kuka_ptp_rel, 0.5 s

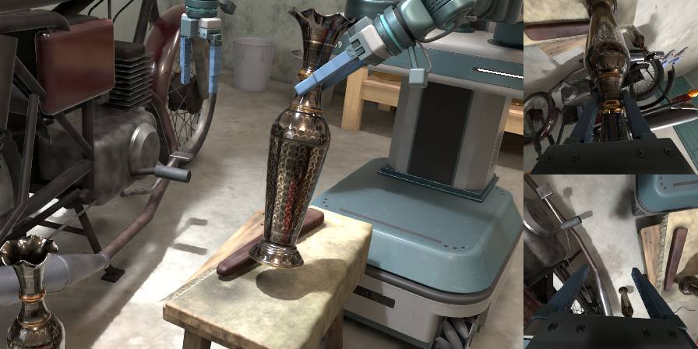R joints 32 2 18 0 -90 -20, 407 -393 545, 0 0 -100, 21 98 0, 80. L joints -7 26 27 46 -72 -93, 554 -58 626, 23 -72 -66, 96 7 25, 41. Torso joints 295. Camera 1366 351 852, -79 -47 -39, -54 84 8

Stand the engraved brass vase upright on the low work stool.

L: PTP_REL {A1 2.74, A2 5.5, A3 5.4, A4 2.05, A5 -8.34, A6 8.50}
L: GRIP(31.8)
